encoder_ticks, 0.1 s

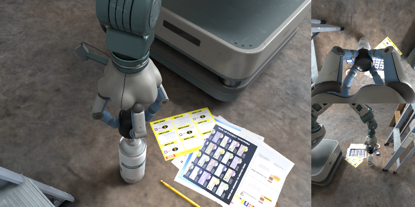R joints 4 -25 53 96 0 31 -128, 608 134 263, 0 0 -100, -86 52 0, 45, tips 0 -31 156, 33 0 157, 0 34 157, -32 0 157. Torso joints 112. Camera 846 368 741, -50 -37 -79, -65 75 7
2096,1762,2652,3142,2048,2396,591,45,0,-31,156,33,0,157,0,34,157,-32,0,157,112

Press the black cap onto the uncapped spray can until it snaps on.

2094,1762,2667,3137,2047,2386,593,31,0,-3,142,-11,1,130,0,-11,129,11,1,130,112
